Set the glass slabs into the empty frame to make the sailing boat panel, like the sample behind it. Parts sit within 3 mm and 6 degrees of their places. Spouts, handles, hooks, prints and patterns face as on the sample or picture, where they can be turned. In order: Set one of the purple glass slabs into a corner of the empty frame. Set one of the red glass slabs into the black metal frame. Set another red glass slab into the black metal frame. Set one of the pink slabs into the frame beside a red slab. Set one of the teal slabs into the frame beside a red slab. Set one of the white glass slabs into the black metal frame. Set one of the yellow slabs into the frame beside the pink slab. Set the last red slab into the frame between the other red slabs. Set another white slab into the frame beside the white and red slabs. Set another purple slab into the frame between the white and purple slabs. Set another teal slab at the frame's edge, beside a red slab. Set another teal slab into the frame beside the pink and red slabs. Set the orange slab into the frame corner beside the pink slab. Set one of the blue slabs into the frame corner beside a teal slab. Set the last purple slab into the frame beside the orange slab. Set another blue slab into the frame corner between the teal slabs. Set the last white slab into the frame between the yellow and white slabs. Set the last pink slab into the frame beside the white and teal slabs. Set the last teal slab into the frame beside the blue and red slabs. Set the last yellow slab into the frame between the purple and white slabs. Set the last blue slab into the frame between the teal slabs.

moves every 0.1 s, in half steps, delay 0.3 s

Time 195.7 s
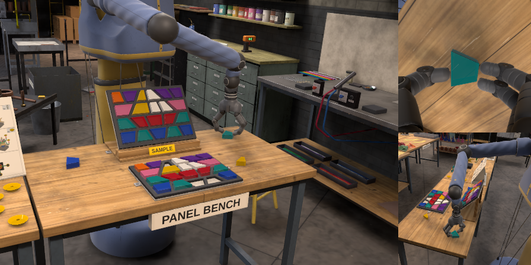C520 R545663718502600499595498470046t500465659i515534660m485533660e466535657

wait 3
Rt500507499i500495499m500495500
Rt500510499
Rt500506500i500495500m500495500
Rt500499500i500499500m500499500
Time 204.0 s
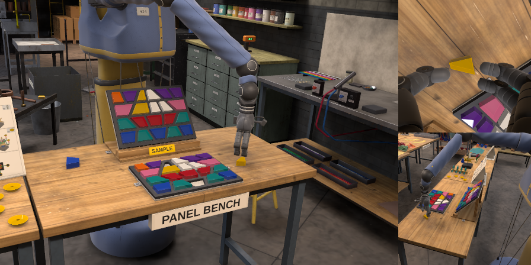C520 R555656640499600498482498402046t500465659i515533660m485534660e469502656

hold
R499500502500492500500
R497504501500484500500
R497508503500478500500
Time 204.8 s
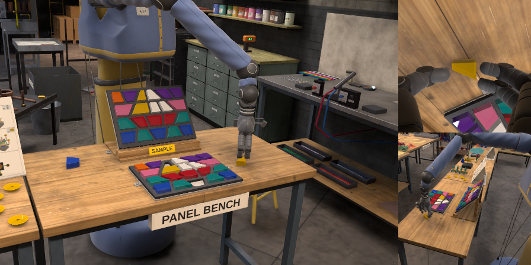C520 R555659641500600498498498400046t500465659i515533660m485534660e470503656

R499508502
hold
hold
R499496502
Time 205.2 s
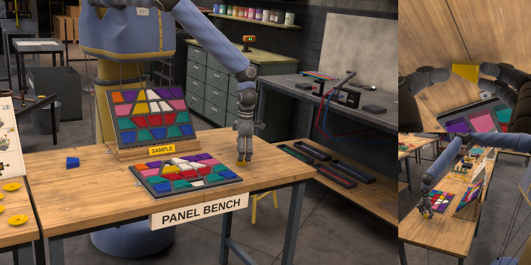C520 R554662641500600498505498400046t500465659i515533660m485534660e470505657

hold
Rt500503500i500496500m500496500
Rt500510500i500490500m500490500
Rt500501500i500499500m500498500
Rt500503500i500501500m500498500
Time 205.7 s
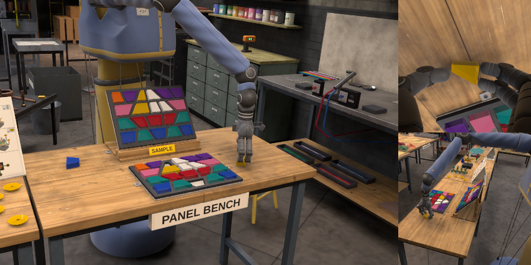C520 R554663641500600498505498400045t500465659i515533660m485533660e470505657

Rt500503498i500498499m500498499
Rt500507497i500494498m500494498
Rt500510496i500491498m500491497
hold
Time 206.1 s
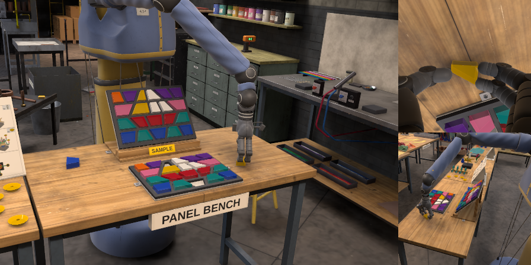C520 R554663641500600498505498400039t500469659i515530660m485530660e470505657

hold
Ri500492497
R498496504
R498488504
R499478502500502500500
R497466501500508500500
R494456500500520500500
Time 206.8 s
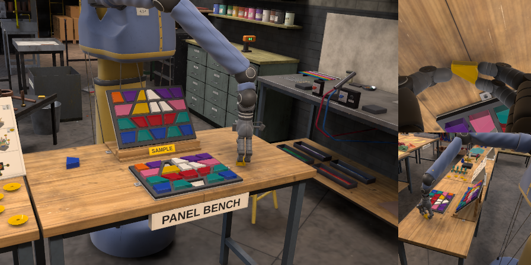C520 R554662641500600498505498400039t500469659i515530660m485529661e470504657

R483454499500546500500e464508472
R472456495500572500500e446524458
R459470489500590500500e440534456
R455482488500600500500e446536463
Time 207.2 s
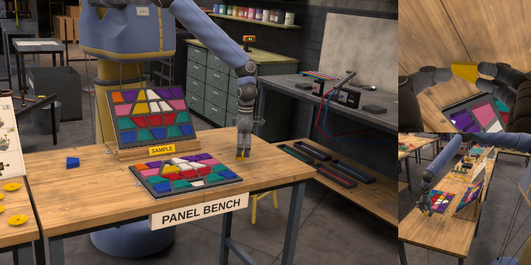C520 R553654640500600498487498401039t500469659i515530660m485529661e465501653

R453494489502604501500e449540466
R453494489502604501500
R452498491500604500500
R453496489500602500500
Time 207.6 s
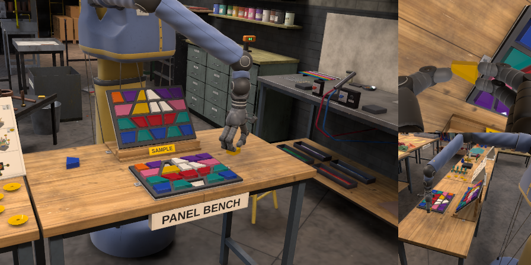C520 R543650637499600499425498434039t500469659i515530660m485529661e451506644

R450500490500604500500
R451498488500604500500e453530478
R454498490500596500500e459516483
R459496489500588500500e457522484
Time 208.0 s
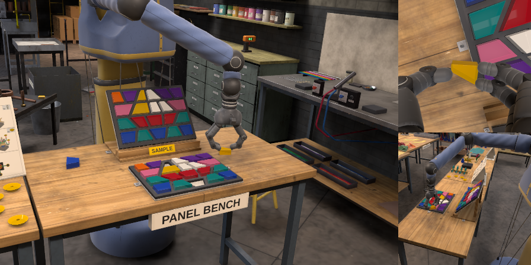C520 R533650635499600500400499505039t500469659i515530660m485529661e437514637

R458498491502592501500e452532485
R453498489502598501500e446534484
R451496488500602500500e442532484
R450498490500602500500e441534486
